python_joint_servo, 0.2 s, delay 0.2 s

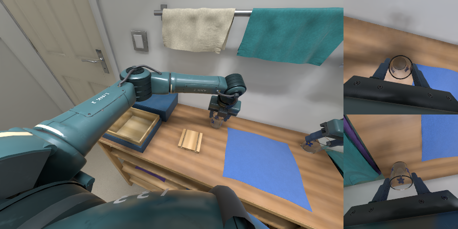R joints 95 63 -100 85 -95 66 -157, 565 -404 60, 34 1 -94, -1 100 0, 57. L joints 90 7 -93 75 -108 80 -109, 560 -25 60, 34 1 -94, 0 -100 0, 57. Torso joints 319. Base. Head 22 42. Camera 107 31 434, 69 28 -67, 38 -93 0
right.servo_j([1.656, 1.097, -1.749, 1.476, -1.654, 1.147, -2.741])
right.gripper.move(0.057)
left.servo_j([1.565, 0.115, -1.624, 1.307, -1.890, 1.399, -1.910])
left.gripper.move(0.057)
torso.move(0.319)
base.move(0.000, 0.000, 0.000)
head.move(0.385, 0.732)

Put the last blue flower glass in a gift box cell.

right.servo_j([1.678, 1.106, -1.738, 1.492, -1.649, 1.179, -2.738])
right.gripper.move(0.052)
left.servo_j([1.618, 0.134, -1.593, 1.353, -1.851, 1.452, -1.899])
left.gripper.move(0.051)
